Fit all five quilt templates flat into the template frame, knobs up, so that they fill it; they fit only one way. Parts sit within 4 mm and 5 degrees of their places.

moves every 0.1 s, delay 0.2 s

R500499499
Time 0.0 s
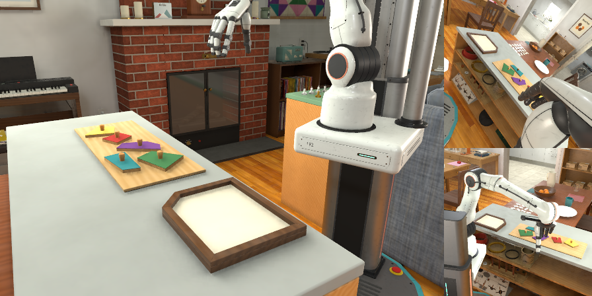C520 R513524588500600500439500420136t521485675i530648677m506649678r482650673l460647646e580444530

hold
Ri501500500m501500500r500485502l500497502
Ri503500500m502500500r501441491l502469509
Rm503500500r502418458l509424494
Ri502501500r503434425l510416453
Rr502473443l505453435
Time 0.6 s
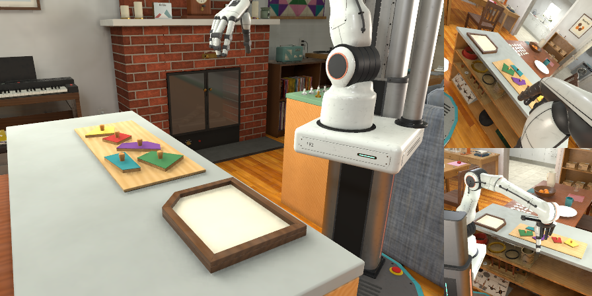C520 R512524588500600500439500420136t521485675i532648677m507649678r483602668l462622654e580444530

Rr501495475l502490452
Rl500501485
Rr501500497l501500497
R500502498r501500497l501500497
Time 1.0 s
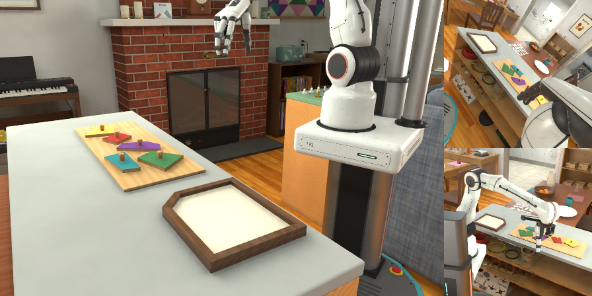C520 R512524589500600500439500421136t521484675i533648677m509649678r485556601l470555588e580444530

R500509498r500500497l501500497e500509500
R500518499r500500497l500500498e500518500
R501524499e500522500
R501524499r500501498e500521500
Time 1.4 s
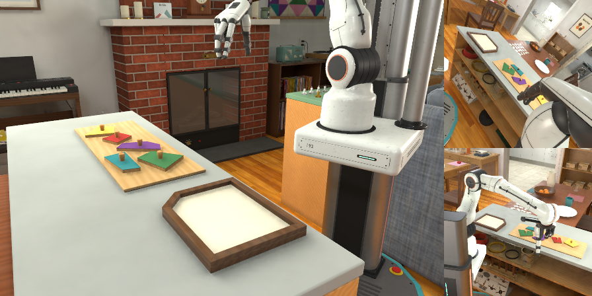C520 R512527588500600500439500420136t521484675i533648677m509649678r486556597l470555586e580445530

R500523498r500501498e500521500
R500519498e500520500
R500516499e500520499
R500511499e501518499
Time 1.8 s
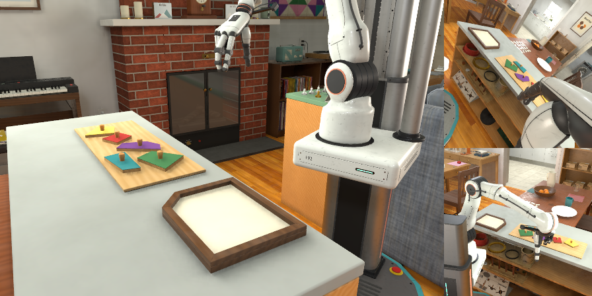C520 R513538588500600500439500420136t521484675i533648677m509649678r486557594l470555585e580455530

hold
hold
hold
hold
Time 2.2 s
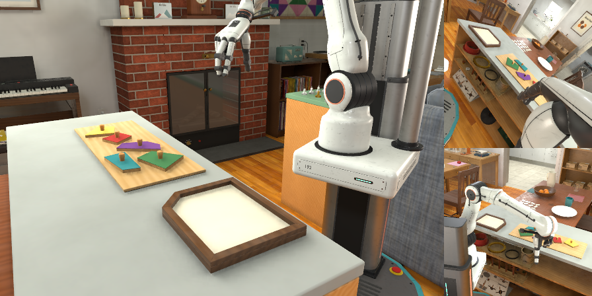C520 R512542588500600500439500420136t521484675i533648677m509649678r486557594l470555585e580462530

hold
R497500498500501500500t500505501i500495501m500495500
R492501496500503500500t500510502i500489501m500489500
R482504491500507500500t500512501i501490500m500488500
R470506487501511500500t500512500m500488500
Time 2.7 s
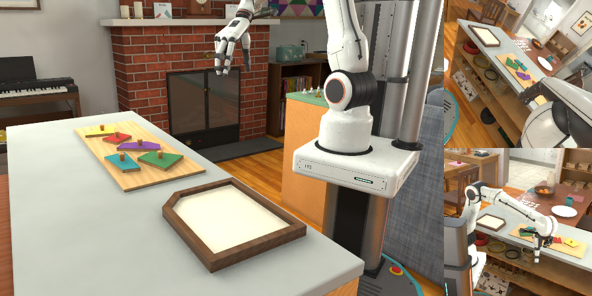C520 R512542588500600500439500421136t521486676i533645678m509648678r486557594l470555585e580462530

R460509483501515501500t500510500i500493499m500488500
R453510480501518501500t500511500i500490500m500488500
R450511479501519502500t500511500i500489500m500488500
R449510480501519502500t500510500i500489500m500488500
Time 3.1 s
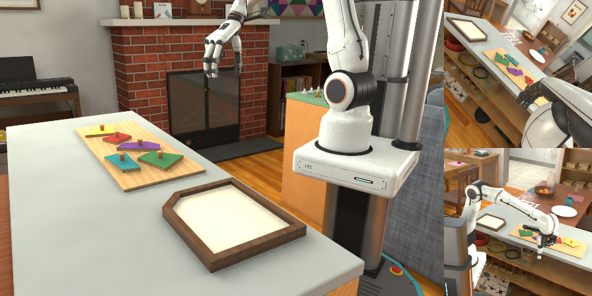C520 R500545584501600500427501431108t522502677i534633678m509631678r486557594l470555585e578461527

R449510479501519503500t500510500i500489500m500488500
R449510479501519503500t500509500i500489500m500488500
R450510479501519503500t500509500i500488500m500488500
R449511479501519503500t500509500i500488500m500488500
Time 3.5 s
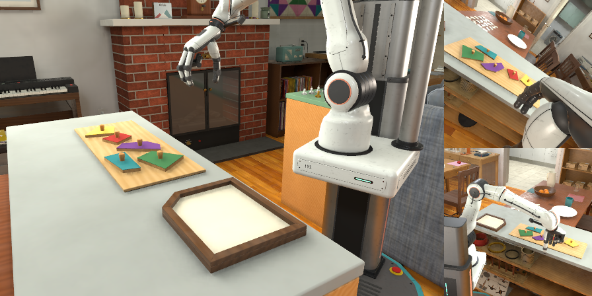C520 R478550575503600499411502455079t522515677i534617678m509614678r486557594l470555585e575461524

R449511479502519503500t500510500i500487500m500488500
R449510479502519503500t500510500i500487500m500495500
R449510479501519503500t500511500i500494500m500495500
R450510480501519503500t500500499m500498500
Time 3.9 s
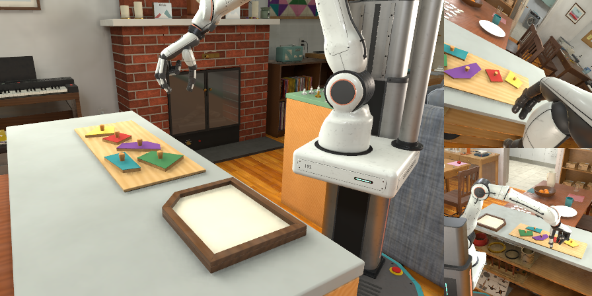C520 R457555566503600499402502481051t522527677i534601678m509598678r486557594l470555585e569462522

R452509481501518503500t500506499i500495499m500493499r500500498l500501498
R453509480501517503500t500502500i500498500m500498500r499500500l500501500
R456509481502516502500t500504500i500499500
R456509482502517502500t499500500m500501500r500500501
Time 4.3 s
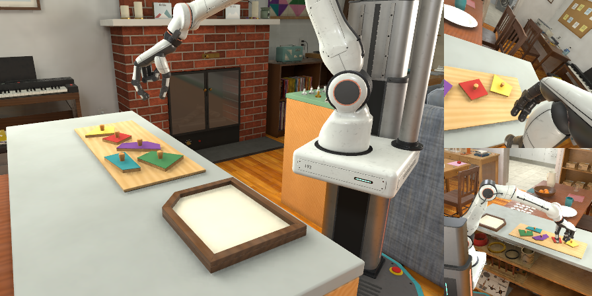C520 R435560557502600499401502510037t522535676i534593678m509593678r486557594l470555584e559466520

R454509482501517502500t500508499i499496499m500497499r500500498l501500498
R452511481501517502500t500502500i500501500m500501500r501500500l501499500
R454513482502517501500i500501500
R458515483502516501500r500500501l500500501
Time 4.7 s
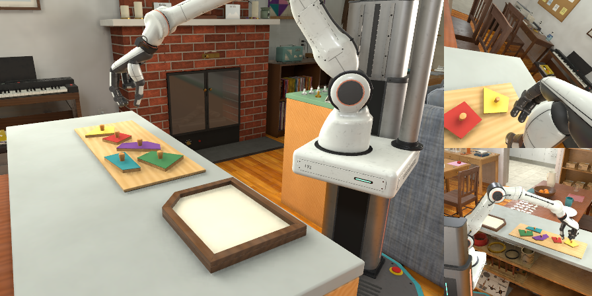C520 R416565549501600499406501535030t521539676i533591678m509591677r486557594l470556584e545473518

R470515488501512502500
R481516492501507502500
R491512497501504501500
R497507499
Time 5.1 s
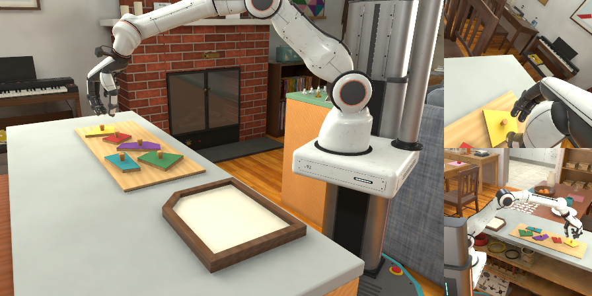C520 R398571542501600499416501555031t521540676i533592678m509593678r486557594l470555585e529485514

hold
hold
hold
hold
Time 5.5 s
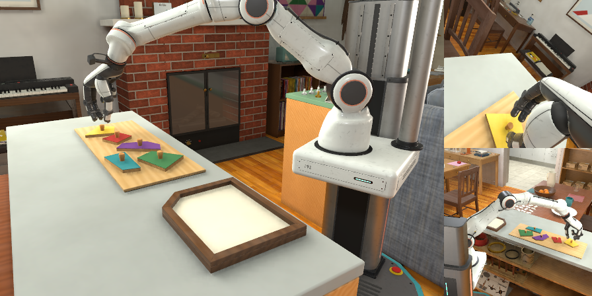C520 R396575541500600500418500558031t521540676i533592678m509593678r486557594l470556585e526489513

hold
hold
R502498500
hold
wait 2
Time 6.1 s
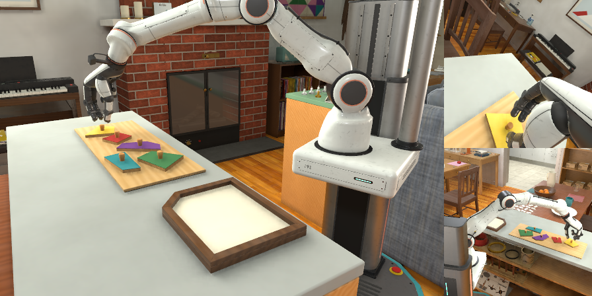C520 R396575541500600500418500558031t521540676i533592678m509593678r486557594l470556585e527488513

R498508500t500504500i500496500m500496500
R496516501i500495500m500495500
R497518501t500504500i500495500m500495500
R500513501500499501500t500504500i500495500m500495500
R501506500i500495500m500495500
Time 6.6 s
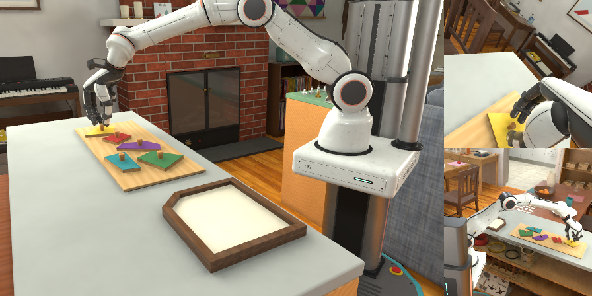C520 R395580541501600500418500558023t522543676i533588678m509589678r486557594l470556585e525490514

Rt500503500i500495500m500495500
Rt500504500i500495500m500495500
Ri500495500m500495500
Rt499504500i500495500m500495500
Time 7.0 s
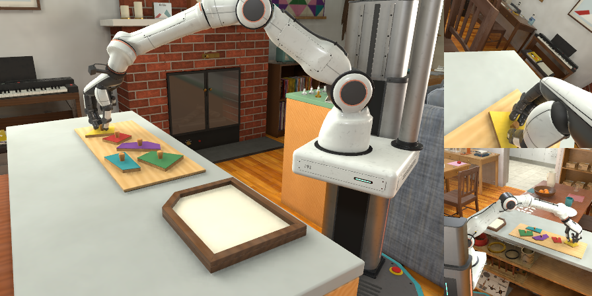C520 R394582541500600500418500557013t522548676i534582678m509582678r486557594l470556585e524491514

Rt499499500i500494500m500500499
Rt500502500i500499500m500498499
Rt500506498i499499498m500497498r500500498l500500498
Rt501508498m500496499r500500496l501500496
